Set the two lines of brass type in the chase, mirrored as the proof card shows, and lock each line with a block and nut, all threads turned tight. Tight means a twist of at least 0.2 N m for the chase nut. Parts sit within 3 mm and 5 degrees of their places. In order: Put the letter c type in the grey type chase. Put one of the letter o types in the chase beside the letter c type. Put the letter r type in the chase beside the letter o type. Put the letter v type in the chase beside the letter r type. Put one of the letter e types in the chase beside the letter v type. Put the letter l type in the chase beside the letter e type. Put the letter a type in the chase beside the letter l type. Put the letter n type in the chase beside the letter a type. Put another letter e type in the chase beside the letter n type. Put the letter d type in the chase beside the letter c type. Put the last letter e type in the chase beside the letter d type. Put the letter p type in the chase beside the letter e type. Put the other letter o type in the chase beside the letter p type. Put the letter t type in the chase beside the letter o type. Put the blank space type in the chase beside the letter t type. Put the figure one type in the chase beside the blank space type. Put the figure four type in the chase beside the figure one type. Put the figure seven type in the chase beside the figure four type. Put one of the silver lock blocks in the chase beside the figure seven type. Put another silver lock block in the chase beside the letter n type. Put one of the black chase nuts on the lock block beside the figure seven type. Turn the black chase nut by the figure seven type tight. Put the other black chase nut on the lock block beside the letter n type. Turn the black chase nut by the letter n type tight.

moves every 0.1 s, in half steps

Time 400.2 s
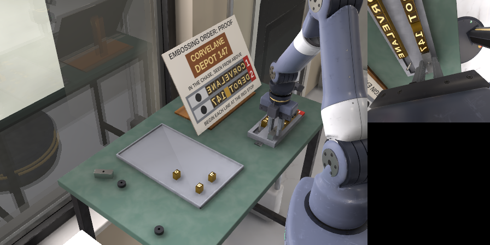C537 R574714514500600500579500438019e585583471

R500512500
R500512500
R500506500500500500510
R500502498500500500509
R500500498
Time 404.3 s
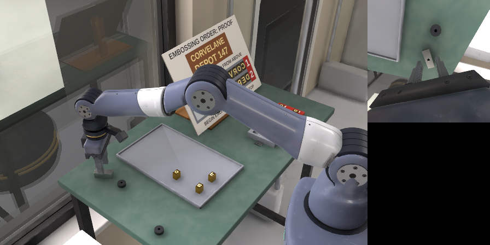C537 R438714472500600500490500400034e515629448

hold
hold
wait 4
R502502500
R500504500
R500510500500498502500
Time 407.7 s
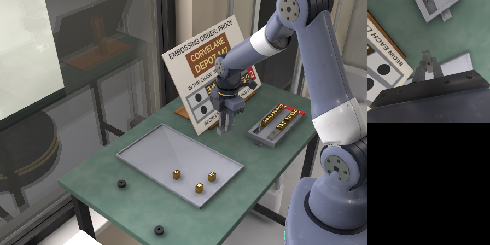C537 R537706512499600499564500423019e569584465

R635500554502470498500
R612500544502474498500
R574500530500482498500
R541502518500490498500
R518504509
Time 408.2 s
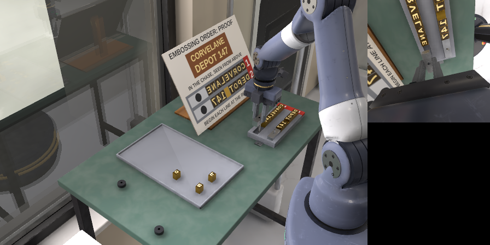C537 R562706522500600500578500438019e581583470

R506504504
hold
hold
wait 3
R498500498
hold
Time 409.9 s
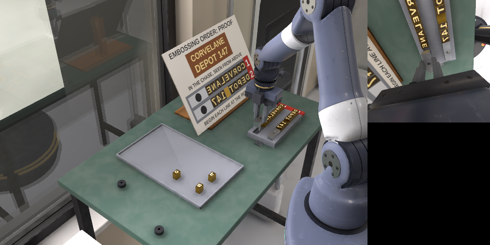C537 R563707523500600500579500438019e581584471

R502508500
R502510500
R500510498
R500510498
R500510498
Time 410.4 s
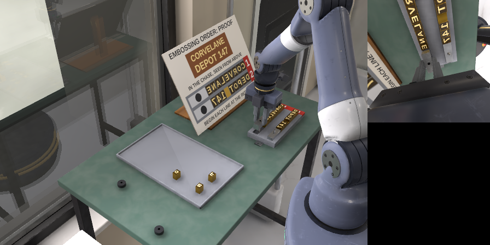C537 R563710523500600500579500438019e580585473

R500510498
R500510500
R500510500
R502510498
R502508498
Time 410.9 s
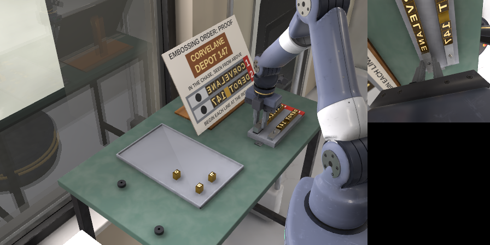C537 R563713523500600500579500438019e580587475

R500504500
R500502500
R498502500
R498506500
R500510500
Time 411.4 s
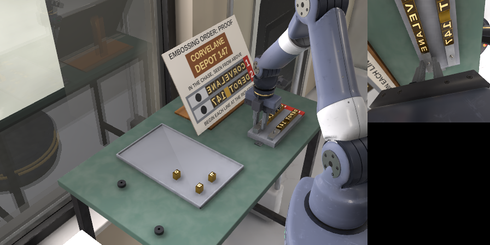C537 R563714523500600500579500438019e579588475

R502508498
R500506498500500500510
R500504498500500500509
hold
hold
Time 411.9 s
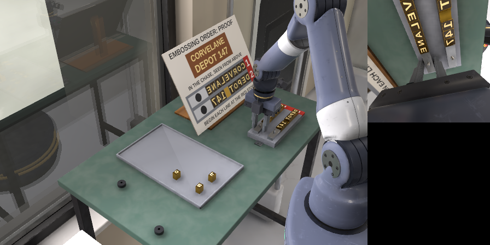C537 R563716523500600500579500438028e579589476

hold
hold
R500486500
R494472496500498500512
R471464482500494500500
R442466467500492500500
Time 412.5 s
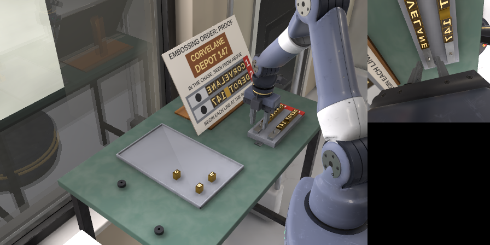C537 R561712521500600500580500440040e579586473

R407478449500486500500
R381492435500482502500
R372498429500480502500
R370500427500480500500
R368500426498480500500
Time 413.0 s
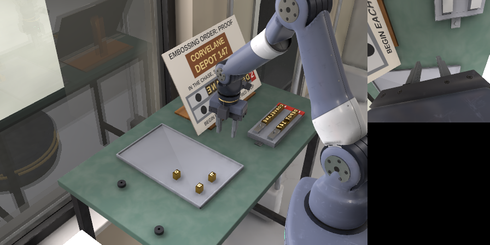C537 R530709504501600501589500454040e564585462

R368500426498480502500
R370500429500480502500
R370500427500480502500
R368500426498480502500
R368498426498480502500
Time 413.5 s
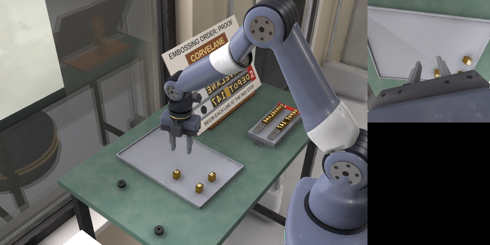C537 R494709484501600500596499472040e546591453

R370498429500480502500
R370500429500480502500
R382500433500482502500
R393502440500484502500
R422514458498488502500
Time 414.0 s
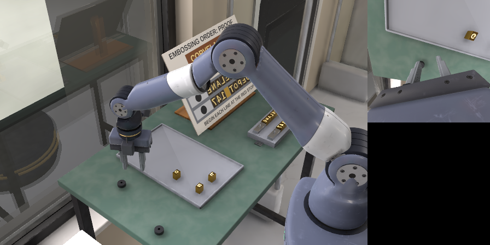C537 R460709465500600500599500489040e528604444

R451526473498492502500
R477526489500496502500
R492520496
R500510500
hold
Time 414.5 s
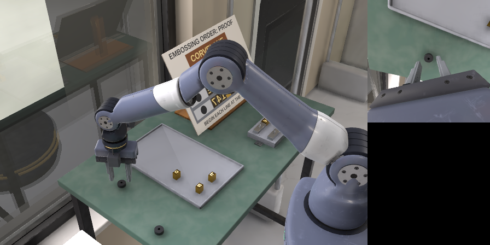C537 R453715461500600500600500493040e523611443

hold
hold
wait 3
R504498502
hold
hold
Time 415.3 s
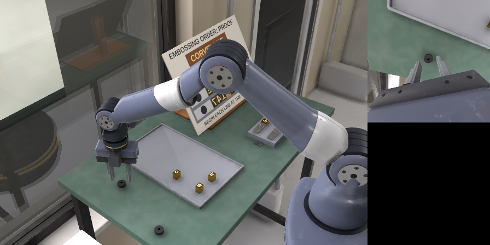C537 R453715461500600500600500493040e523611443

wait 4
R500502500
R500504500
R500510500
R502514500
R502518500
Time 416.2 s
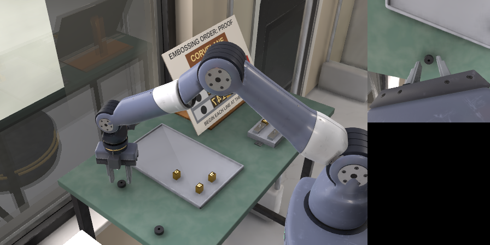C537 R453717461500600500600500493040e522612443

R502520500
R502516500
R502508500500500500479
R502502500
hold
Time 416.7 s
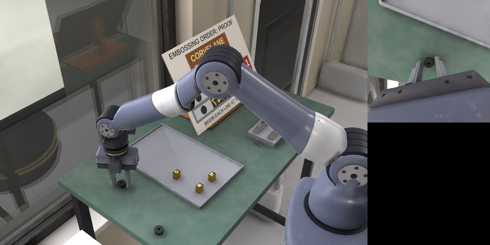C537 R453721461500600500600500493029e521614443

hold
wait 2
R502496502500500500493
R502482502500500500504
R508462502
R531442512500498500500
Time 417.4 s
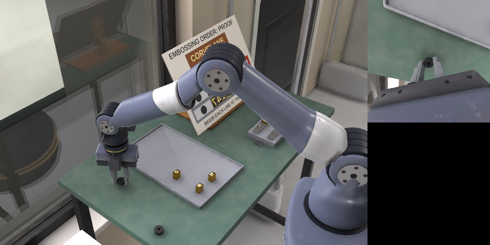C537 R454717462500600500600500493024e522612443

R561432523
R600446540500498500500
R629470551
R643488556500496498500
R645496556500496498500
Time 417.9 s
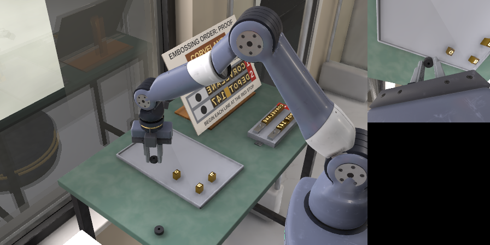C537 R481706473500600500600500495024e541592447

R647500558500496498500
R647500558
R647500558500496498500
R645500556
R647500558500496498500
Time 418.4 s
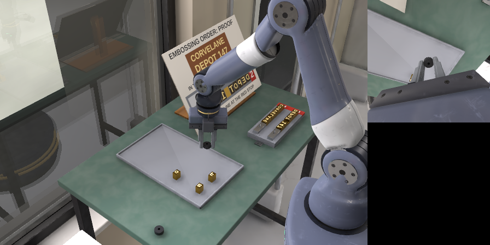C537 R521706489500600499600500498024e562582454

R645500558
R647500558502496498500
R647500558502496498500
R637500556
R623500549500498498500
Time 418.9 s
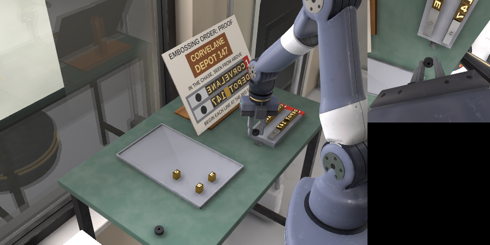C537 R556706503499600499600501501024e581578460

R592504537
R563510526502498498500
R531514514
R512512507
R502506502
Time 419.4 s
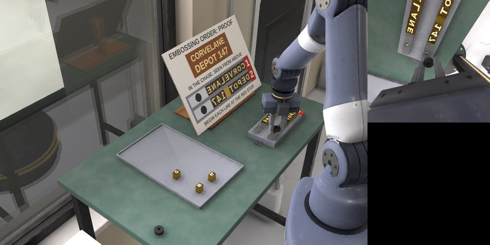C537 R575708510500600500600500503024e587579464

R500502500
hold
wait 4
R498500500
hold
hold
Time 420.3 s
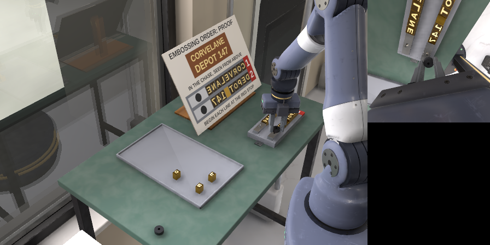C537 R574709510500600500600500503024e586580464

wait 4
R500500502
R500500506
R502502508
R501502510
R499502510
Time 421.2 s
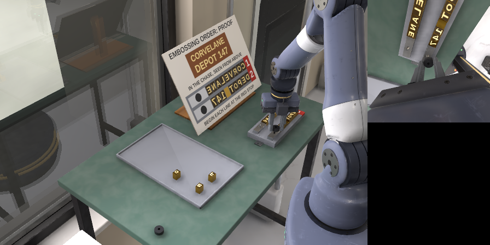C537 R574709512500600500600500503024e586580466

R499502510
R500502508
R500502504
R500506500
R500510500
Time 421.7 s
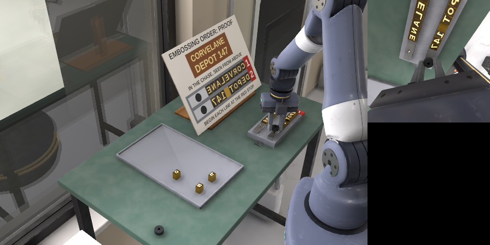C537 R574711514500600500600500503024e586581468

R500510500
R500508500
R500506498
R500504498
hold
hold
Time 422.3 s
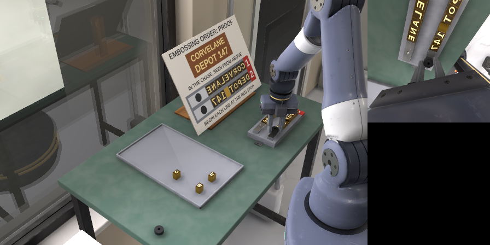C537 R574712514500600500600500503024e586582469

R500502498498548500500
R500502498500598500500
R498502498500616500500
R498502498500620502500
R498502498500618502500
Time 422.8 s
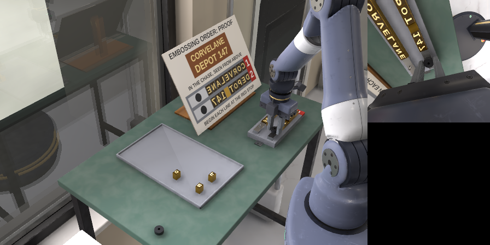C537 R574712514500600500571500430024e585582469

R498502498500618502500
R498502498500620502500
R498502498500618502500
R498502498500620502500
R498502498500618502500
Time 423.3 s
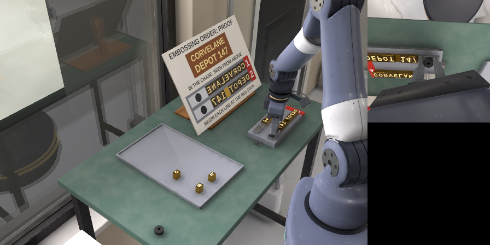C537 R574712514500600500458500409024e585582469

R498502498500620502500
R498502498500618502500
R498502500500618502500
R498502500500620502500
R498502500500620502500
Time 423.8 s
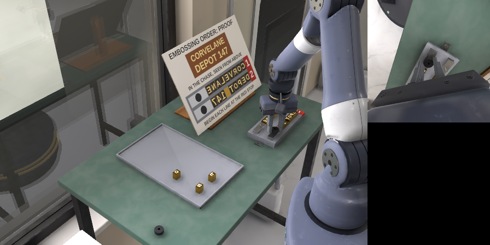C537 R574712514501600500400501498024e585583470

R498502500502618502500
R498502500502618502500
R498502500502618502500
R498502500502618502500
R498502500502620502500
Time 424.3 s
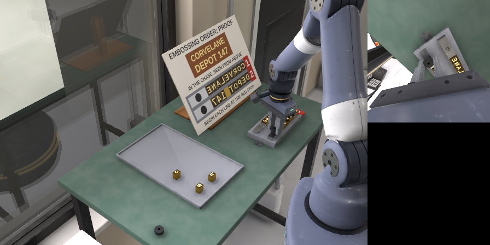C537 R574712514501600500455501589024e585583470

R500502500502618502500
R500502500502618502500
R500502500502620502500
R500502498502618502500
R500502498502618500500
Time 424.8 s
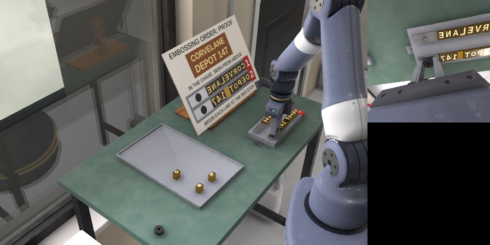C537 R574712514500600500551500586024e586583470

R500502498500610500510
R500502498500568500507
R500502500500526500500
hold
R500498500500492500500
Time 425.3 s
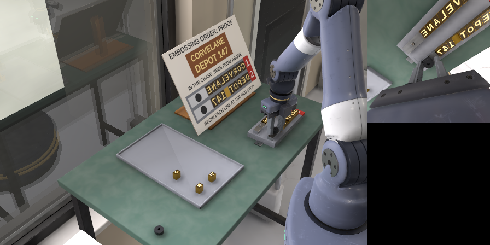C537 R574713514500600499587500549031e586583470

R498498500502450500500
R498500500502406500500
R498500498500386498500
R500500498500384498500
R500498500500382500500
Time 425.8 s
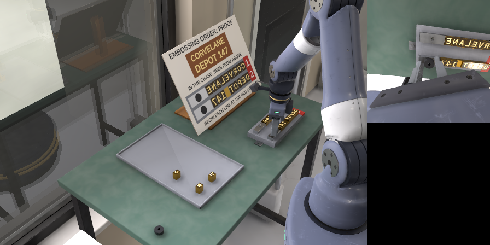C537 R574713514501600500525500597031e585583470

R500498500500384500500
R500500500500384500500
R500500498500382500500
R500500500500382498500
R500500500500382498500
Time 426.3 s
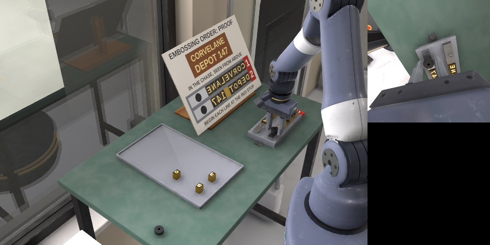C537 R574713514500600500417500556031e585583470

R500500500500382500500
R502498498500382500500
R502498498500384500500
R500500498500382498500
R500500500500382498500
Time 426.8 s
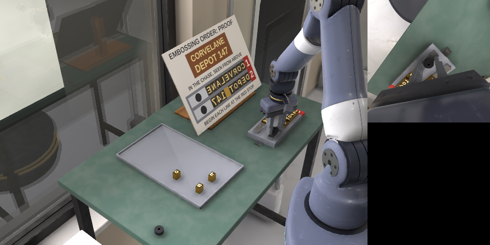C537 R574713514500600500413500450031e585583470

R500500500500382500500
R500500500500382500500
R500500498500382498500
R500498498500384498500
R500498500500384500500
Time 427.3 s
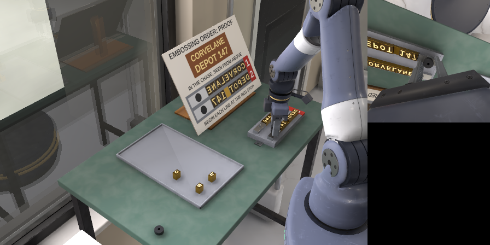C537 R574713514500600500507500400031e585583470

R500500500500382500500
R500500500500382500500
R500500498500382500500
R500500498502384500500
R500498500502384500500
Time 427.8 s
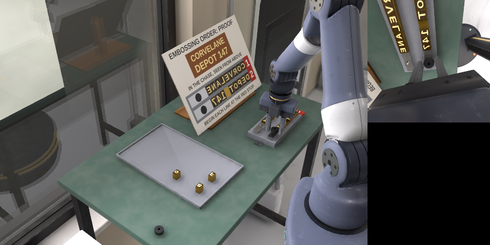C537 R574713514500600500588500452031e585583470

R500498500500390500500
R500500500500432500500
R500500498500476500500
hold
hold
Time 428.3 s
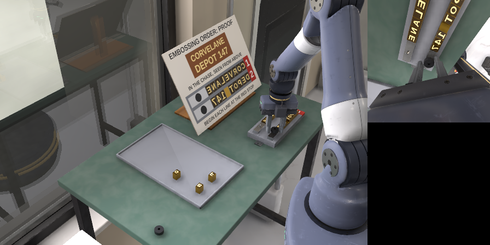C537 R574713514500600500600500503031e585583470

R500500500500502500489
hold
hold
hold
R498498500500508500500
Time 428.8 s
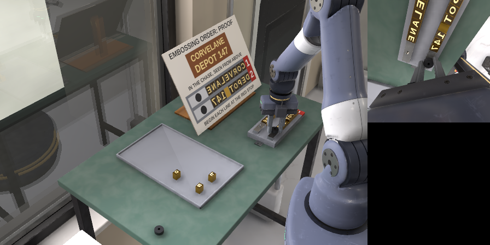C537 R574713514500600500600500502025e585583470

R498498500500548500494
R498500500500594500500
R498500500500616500500
R500498500500618500500
R500498500500618500500
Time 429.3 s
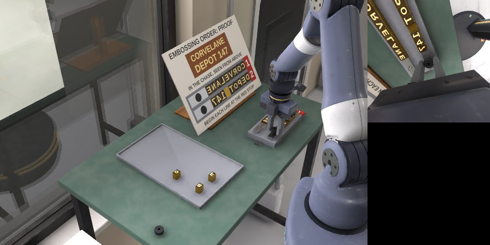C537 R574713514500600500571500430025e585583470

R500500500500618500500
R500500500500618500500
R500500498500618502500
R500500498500618502500
R500500498500618500500
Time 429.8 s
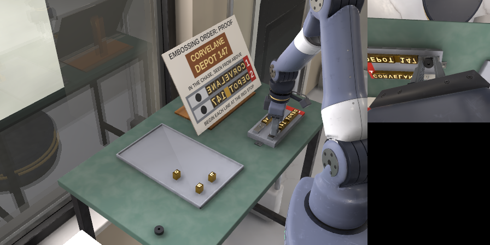C537 R574713514500600500457500410025e585583470

R500500498500618500500
R500498498500616502500
R500500498500616502500
R498500498500618502500
R498500498500618502500
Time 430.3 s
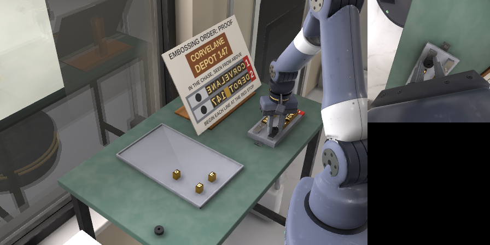C537 R574713514500600501400500499025e585583470

R498500498500618502500
R498500498500618502500
R498498498500618502500
R498500498500618502500
R498500498500618502500
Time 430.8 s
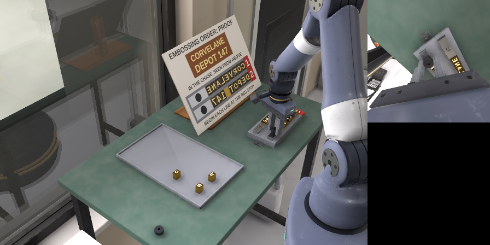C537 R574713514501600500455501589025e585583470

R498500498500616502500
R498500498502616502500
R498500498502618502500
R498500498500618502500
R498500498500618502500
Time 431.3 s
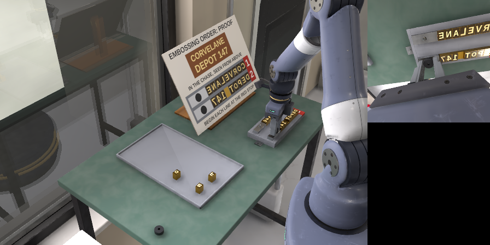C537 R574713514500600500561500580025e585583470

R498498500500610502510
R498498500500568500507
R498500500500524500500
R500500498
R500500498500492500500
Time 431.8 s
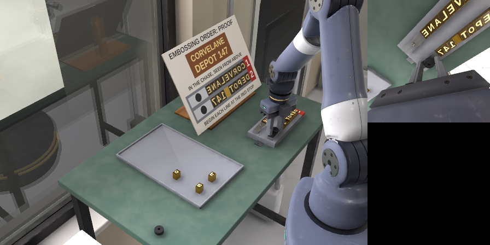C537 R574713514500600500588500548032e585583470

R500498500500450500500
R500498500500406500500
R500500500500388500500
R500500500500382500500
R500500500500382500500
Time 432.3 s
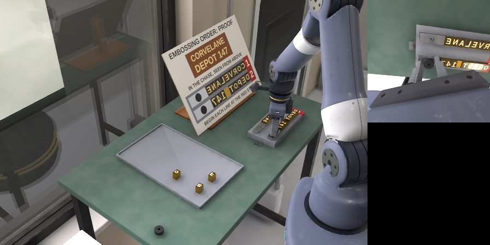C537 R574713514500600500525500597032e585583470

R500498498500384500500
R500498498500384500500
R500500498500382500500
R502500500500382500500
R502500500500382500500
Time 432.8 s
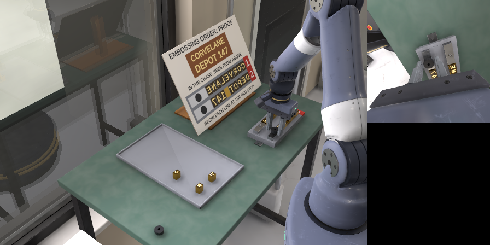C537 R574713514500600500417500556032e585583470

R500500500500382500500
R500500498502384498500
R500498498502384498500
R500498500500382500500
R500500500500382500500
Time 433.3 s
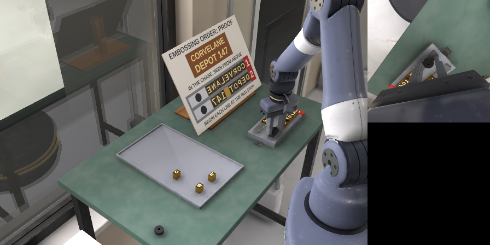C537 R574713514499600500413500450032e585583470

R500500498500384498500
R500500498500382498500
R500498500500382500500
R500498500500384500500
R500500500500382498500
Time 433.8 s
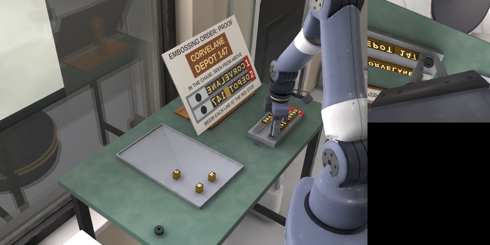C537 R574713514500600500507500400032e586583470

R500500500500382498500
R500500498500382500500
R500500498500382500500
R500500500500382500500
R500498500500384500500
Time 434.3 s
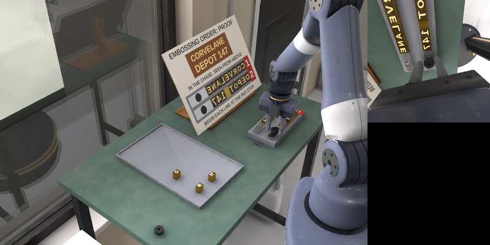C537 R574713514500600499588500452032e585583470

R500498500502392500500
R500500498502432500500
R500500498
hold
hold
R500498500500500500489
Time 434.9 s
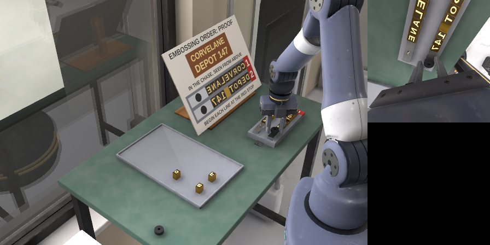C537 R574713514500600500600500503032e585583470

hold
hold
hold
R498500498500528500500
R498500498500574500493
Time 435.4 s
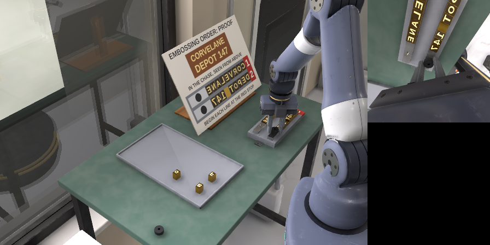C537 R574713514500600500600500495025e585583470

R498500498500606502504
R498500498500618502500
R498500498500620502500
R498500498500620502500
R498500498500618502500
